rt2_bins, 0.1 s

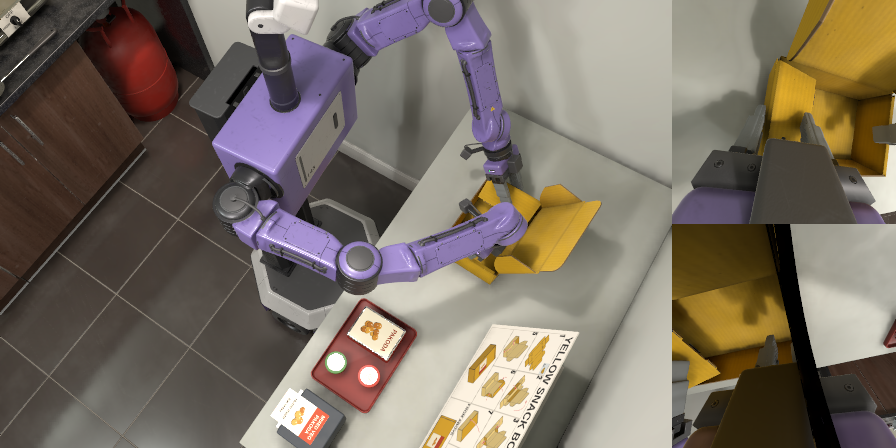R 530 11 85, -22 0 -98, -15 -99 4, 23. L 550 202 77, 52 -24 -82, -12 -97 21, 52. Base. Camera 607 -582 1531, -26 31 -91, 86 50 -8

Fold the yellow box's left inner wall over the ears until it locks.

0 128 128 128 128 128 128 195 128 129 125 133 127 128 134 128 128 128
